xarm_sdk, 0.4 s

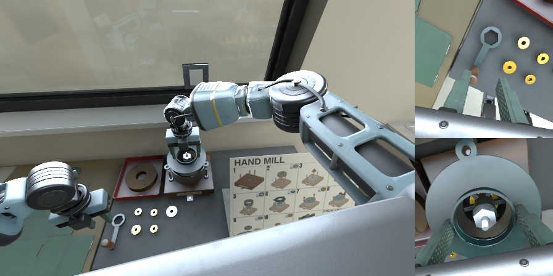R 516 -21 942, 0 -2 -100, -12 -99 2, 83. L 330 253 930, -1 0 -100, 14 -99 0, 36. Base. Head -12 45. Camera 105 -17 1436, 69 -15 -71, -21 -98 0
right.set_servo_cartesian([516.5, -20.8, 942.5, 179.1, -0.1, -6.8])
right.set_gripper_position(644)
left.set_servo_cartesian([329.7, 253.4, 930.3, 179.9, 0.3, 8.2])
left.set_gripper_position(279)
base.move(0.0, 0.0, 0.0)
head.move(-12.0, 45.0)

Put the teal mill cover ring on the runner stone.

right.set_servo_cartesian([515.0, -21.7, 935.3, 178.2, -0.8, -6.3])
right.set_gripper_position(567)
left.set_servo_cartesian([329.6, 253.3, 930.2, 179.9, 0.3, 8.2])
base.move(-0.2, 0.0, 0.0)
head.move(-11.9, 45.0)
